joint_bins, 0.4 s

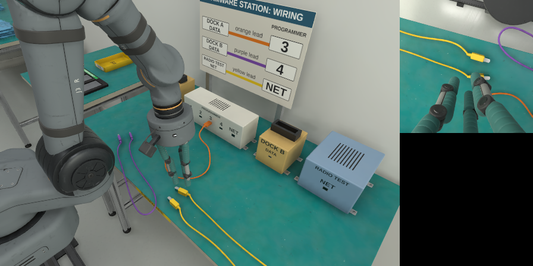R joints 32 -30 2 145 -24 37 -56, 398 -130 94, 2 -14 -99, -84 53 -9, 23. Torso joints 701. Base. Camera 114 -475 611, 55 54 -64, 70 -71 0

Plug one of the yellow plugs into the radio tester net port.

139 116 126 131 126 127 124 45 128 128 128 128
